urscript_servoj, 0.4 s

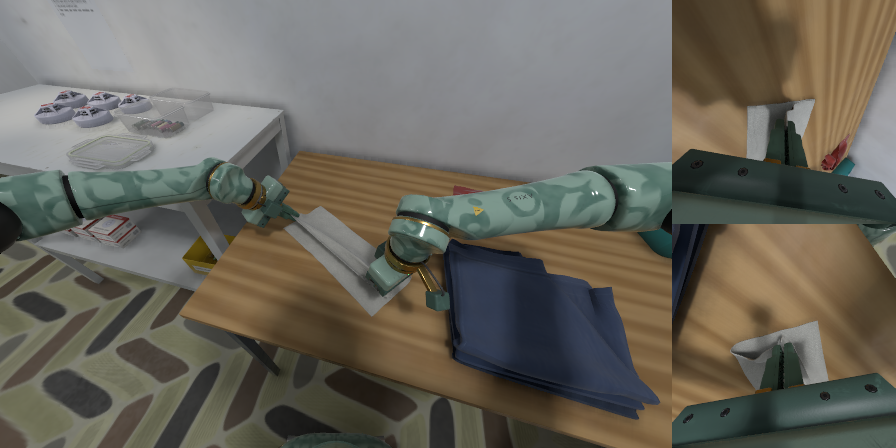R joints 106 34 -108 123 -126 85 -151, 424 -106 818, 7 6 -100, -59 80 1, 3. L joints 101 39 -106 88 -92 40 71, 631 117 825, 33 -53 -78, 51 -60 62, 2. Torso joints 219. Base. Head 0 47. Camera 200 0 1252, 68 0 -73, 0 -100 0
servoj([1.8579, 0.6011, -1.8769, 2.1497, -2.1925, 1.4921, -2.6326]) # right
rq_move(247) # right
servoj([1.7592, 0.6843, -1.8469, 1.5397, -1.6086, 0.6986, 1.2443]) # left
rq_move(250) # left
set_torso([0.219])
set_base([0.000, 0.000, 0.0000])
set_head([0.0013, 0.8189])

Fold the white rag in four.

servoj([1.8246, 0.5463, -1.9027, 2.0725, -2.1481, 1.4905, -2.7028]) # right
rq_move(236) # right
servoj([1.7212, 0.7023, -1.8506, 1.5418, -1.6151, 0.6661, 1.2339]) # left
rq_move(238) # left
set_base([0.000, 0.000, -0.0003])
